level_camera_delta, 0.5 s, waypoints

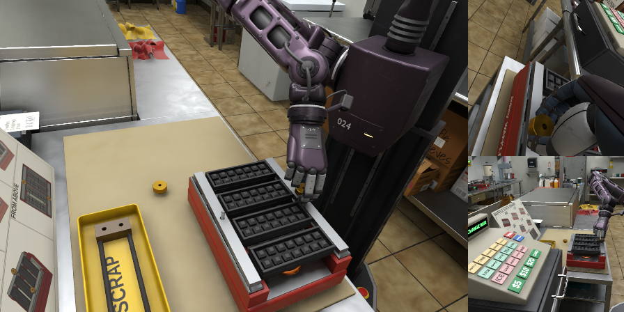R 166 370 416, 0 100 1, 4 1 -100, 21, tips 14 23 104, 20 56 105, 5 57 106, -8 34 52, -18 33 47. Base. Camera 484, 7 60 80, 99 -11 0

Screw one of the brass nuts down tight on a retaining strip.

R500499499500625501487t499507498i500496499m501492498r500500497l500501496 B500500500
